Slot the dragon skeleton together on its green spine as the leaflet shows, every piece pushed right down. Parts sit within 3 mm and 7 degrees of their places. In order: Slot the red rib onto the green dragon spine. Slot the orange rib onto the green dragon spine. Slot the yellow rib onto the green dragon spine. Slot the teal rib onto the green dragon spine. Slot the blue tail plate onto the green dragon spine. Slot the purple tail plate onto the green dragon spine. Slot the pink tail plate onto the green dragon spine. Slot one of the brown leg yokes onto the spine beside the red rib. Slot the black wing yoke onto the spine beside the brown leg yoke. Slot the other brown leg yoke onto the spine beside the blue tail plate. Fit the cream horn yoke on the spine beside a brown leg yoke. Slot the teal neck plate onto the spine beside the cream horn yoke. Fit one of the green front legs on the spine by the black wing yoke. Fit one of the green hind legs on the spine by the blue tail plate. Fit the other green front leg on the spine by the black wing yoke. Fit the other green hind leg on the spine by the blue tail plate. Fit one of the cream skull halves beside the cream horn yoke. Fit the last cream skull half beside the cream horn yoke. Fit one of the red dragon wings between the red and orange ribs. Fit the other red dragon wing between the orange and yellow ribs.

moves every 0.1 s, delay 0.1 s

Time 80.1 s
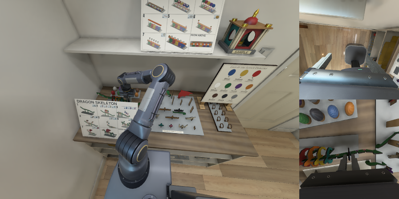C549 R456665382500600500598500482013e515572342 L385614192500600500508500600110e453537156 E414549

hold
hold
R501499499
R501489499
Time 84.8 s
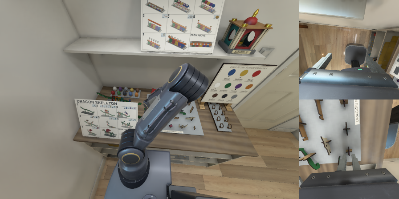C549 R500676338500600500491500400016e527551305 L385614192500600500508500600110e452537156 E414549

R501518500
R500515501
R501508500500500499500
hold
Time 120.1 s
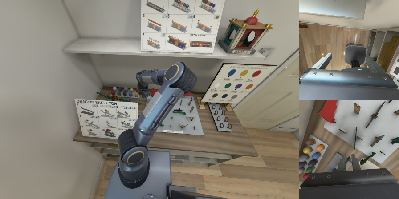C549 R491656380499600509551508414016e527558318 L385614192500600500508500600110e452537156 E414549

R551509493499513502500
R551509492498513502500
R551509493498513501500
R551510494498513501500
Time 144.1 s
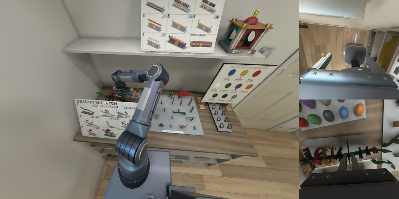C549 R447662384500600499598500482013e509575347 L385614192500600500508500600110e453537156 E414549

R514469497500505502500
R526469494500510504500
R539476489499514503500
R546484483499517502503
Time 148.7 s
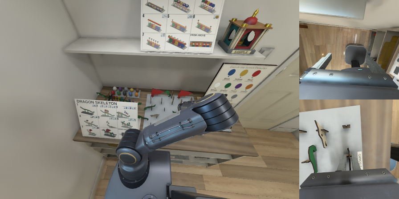C549 R563683333518598499491500400016e545563287 L385614192500600500508500600110e452537156 E414549

hold
R500500500500500500484
hold
hold
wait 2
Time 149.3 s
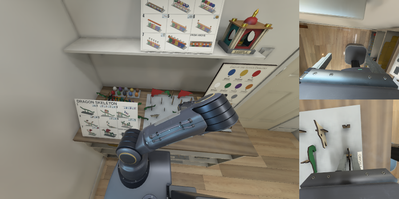C549 R563683333518598499491500400011e545563287 L385614192500600500508500600110e452537156 E414549

R500499500
hold
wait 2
R500487500
R498474501500499500500
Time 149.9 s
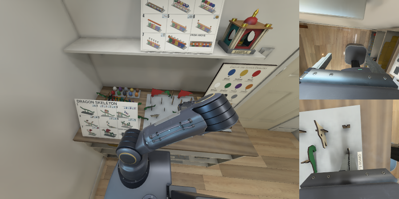C549 R563683333518598499491500400003e545563287 L385614192500600500508500600110e452537156 E414549

R491467506500497500500
R482467511500496500500
R471470517500493501500
R462475522500489501500
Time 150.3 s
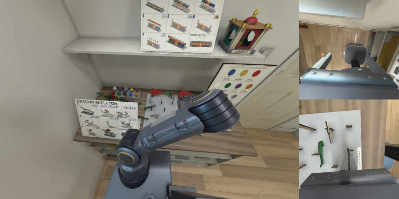C549 R559670336518598499494500400003e538555284 L385614192500600500508500600110e452537156 E414549

R456481523499487502500
R452486523499487503500
R452489523499488503500
R452490522499488502500
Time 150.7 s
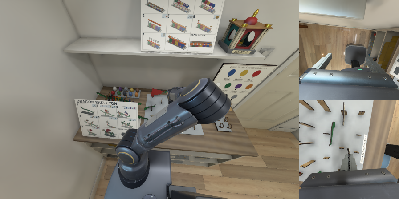C549 R541661346516599501512499401003e531550288 L385614192500600500508500600110e452537156 E414549

R452491522499488502500
R452492522499488502500
R453492522500488501500
R452492522500489501500
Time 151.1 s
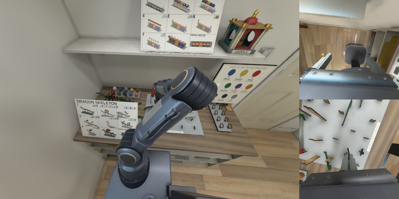C549 R522658354513599502528498404003e527548297 L385614192500600500508500600110e452537156 E414549

R451492522500489501500
R451493520500489501500
R450492519500489501500
R450491517500489501500
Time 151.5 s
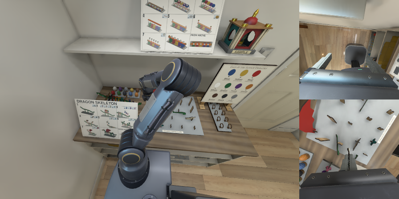C549 R498654365512599504546498411003e520548308 L385614192500600500508500600110e452537156 E414549

R451491516500489501500
R450491515500488501500
R450491513501488500500
R448490513501487500500
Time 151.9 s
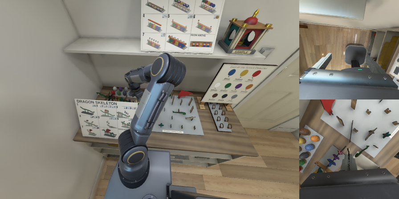C549 R479651372510599505559498419003e513550319 L385614192500600500508500600110e453537156 E414549

R448490512501487501500
R449491511501488501500
R448490510502488500500
R447490510501487500500
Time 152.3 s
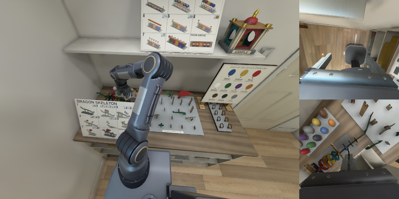C549 R457647378509599508573499432003e505555331 L385614192500600500508500600110e453537156 E414549

R449491510501487500500
R449492510501488500500
R448492511502487500500
R448493511502487500500
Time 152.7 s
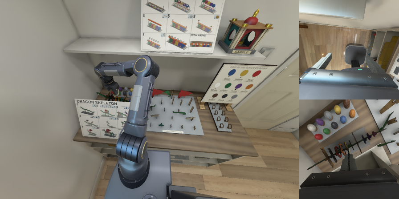C549 R431643383508599511586499448003e494564344 L385614192500600500508500600110e453537156 E414549

R449495511502487501500
R448496512502487501500
R451498513502488500500
R455500513502488500500
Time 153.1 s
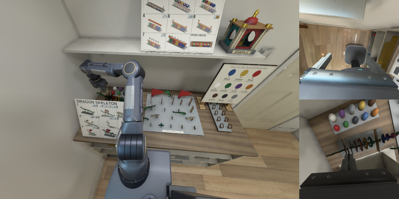C549 R408641389505599514594500466003e478575352 L385614192500600500508500600110e453537156 E414549

R463501512501490500500
R473502509501493500500
R486505505501496501500
R496506501
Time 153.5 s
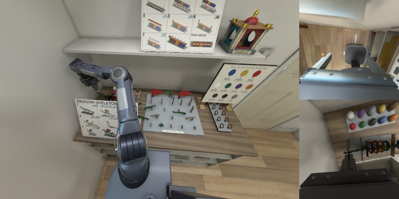C549 R392642394504599516598499480003e462584354 L386614192500600500508500600110e453537156 E414549

R501504499
hold
hold
hold
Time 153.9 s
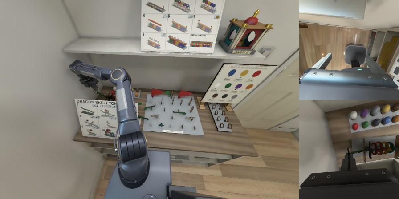C549 R390644395503599516598500482003e461585355 L386614192500600500508500600110e453537156 E414549

hold
hold
R502497498
hold
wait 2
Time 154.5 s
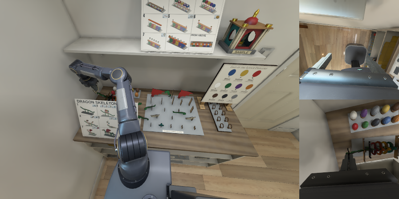C549 R391644395503599516598500482003e462585355 L386614192500600500508500600110e453537156 E414549

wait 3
R501501499501500499500
R501503500
R501506500
R501507500
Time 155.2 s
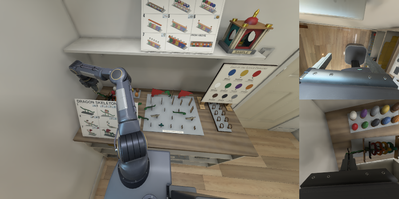C549 R391645395504598517598500481003e461585355 L386614192500600500508500600110e453537156 E414549

R502508499
R502508499e500500500
R501509499
R500506499
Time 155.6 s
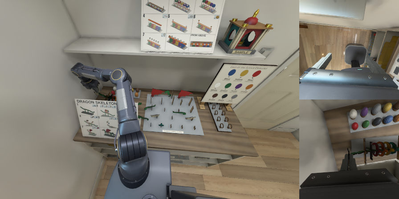C549 R391649395504598517598500481003e461586355 L386614192500600500508500600110e453537156 E414549

R501506499
R501504499
R501502499
hold
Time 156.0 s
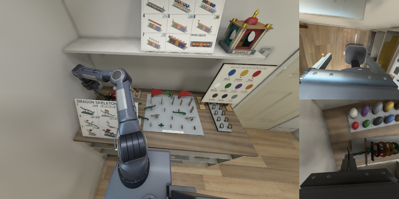C549 R391651395504598517598500481003e461587356 L386614192500600500508500600110e453537156 E414549

hold
R501501499500500500510
R501500499
hold
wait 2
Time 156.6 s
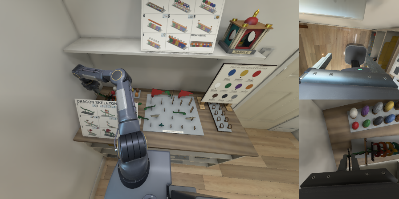C549 R391652395504598517598500481013e461587356 L386614192500600500508500600110e453537156 E414549

hold
hold
hold
hold
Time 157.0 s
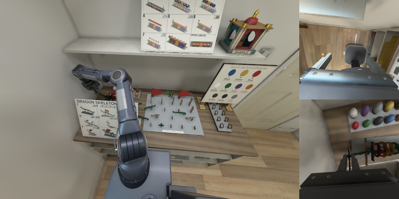C549 R391652395504598517598500481013e461587356 L386614192500600500508500600110e453537156 E414549

R501487499
R503475499
R510468496501501501500
R519467494
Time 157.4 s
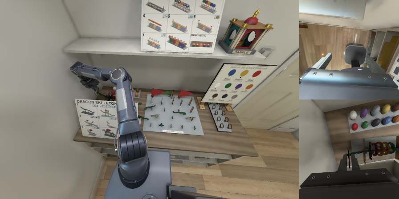C549 R392645395503598517598500481013e462585355 L386614192500600500508500600110e453537156 E414549

R533473491501504501500
R543481487501507501503
R549488486502510500500
R551493486502511500500
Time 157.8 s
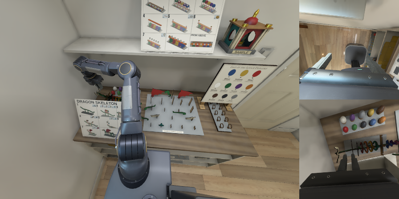C549 R406635391503598519596502474013e475574351 L386614192500600500508500600110e453537156 E414549

R551498485501512500500e536470476
R552502485501513500500e532469471
R552503485501513499500
R551504485501513500500
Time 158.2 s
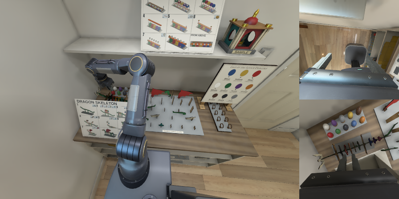C549 R428635385507597521590503456016e491560341 L385614192500600500508500600110e453537156 E414549

R551505485501513500500
R550505485500513500500
R548505484500513501500e515482467
R548505483500514501500e525492474
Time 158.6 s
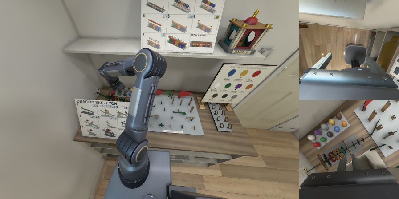C549 R450638378511597521580504440016e499548325 L385614192500600500508500600110e453537156 E414549

R549504483499514501500
R550504482498514502500
R550505480497515502500
R549505479496515502500
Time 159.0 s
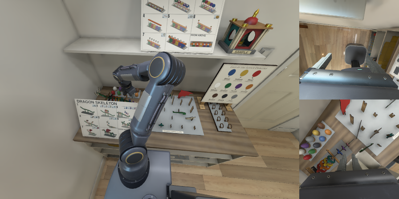C549 R470640370512598516565505424016e512547314 L385614192500600500508500600110e453537156 E414549

R547507478495515502500
R546508477495515503500
R546512475495516502500
R544516473496517501500
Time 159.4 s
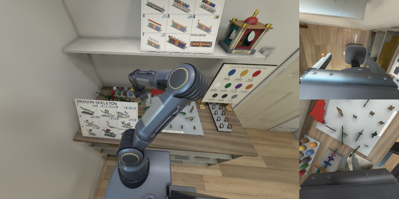C549 R490643360510599507546502411016e526550303 L385614192500600500508500600110e452537156 E414549

R539521474497517500500
R538526473498518499500
R534529474499517498500
R531531475500517498500
